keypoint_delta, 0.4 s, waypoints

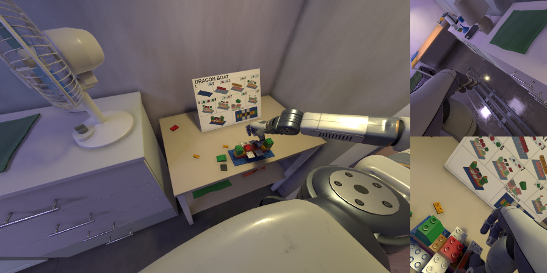R 232 508 435, 0 100 0, -40 0 92, 22, tips 16 21 106, 17 73 107, 6 44 74, -10 40 66, -21 39 60. L -344 79 41, -1 100 -6, 100 2 4, 96, tips 15 12 123, 21 -106 124, 4 -106 125, -13 -107 122, -28 -104 102. Base. Head -29 48. Camera 601, 0 74 67, 100 0 0

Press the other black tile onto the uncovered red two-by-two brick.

R463497472513499505484499497t500500500i500500500m500500500r500500500l500500500 L500500501 E500500
